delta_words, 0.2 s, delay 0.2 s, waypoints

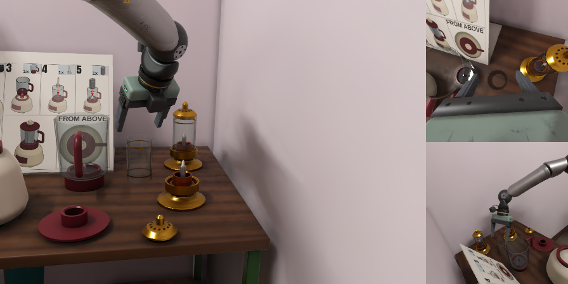R -153 222 862, -31 84 45, 82 0 57, 84. Camera 1106, 2 29 96, 100 -5 0

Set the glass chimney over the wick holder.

R right 1 down 4 tipaway 0
